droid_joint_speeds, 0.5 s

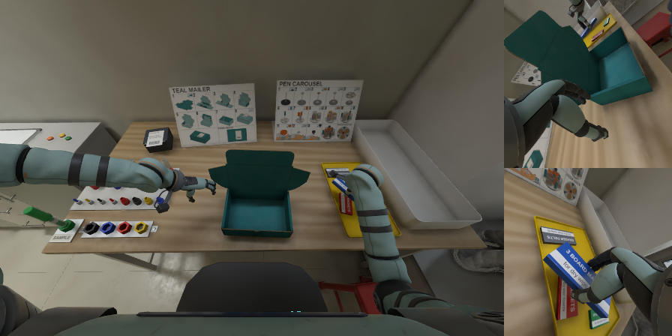R joints 8 18 3 109 25 -112 88, 429 -385 95, 1 -1 -100, 61 -79 1, 46, tips 13 13 105, 17 73 107, 3 71 106. L joints 77 72 -106 121 63 -21 25, 381 173 140, 3 0 -100, -46 89 -1, 60, tips 13 -3 105, 18 -75 105, 3 -76 106. Torso joints 340. Base. Head 0 49. Camera 91 0 665, 62 0 -78, 0 -100 0

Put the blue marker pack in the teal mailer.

[-0.25, -0.04, -0.43, 0.49, 0.05, 0.00, -0.23, 0.62, 0.000, 0.000, 0.000, 0.000, 0.000, 0.000, 0.000, 0.000, 0.000, 0.00, 0.00, 0.00, 0.00, 0.01, 0.00, 0.00, 0.25, 0.000, 0.000, 0.000, 0.000, 0.000, 0.000, 0.000, 0.000, 0.000, 0.000, 0.000, 0.000, 0.000, 0.00, 0.00]
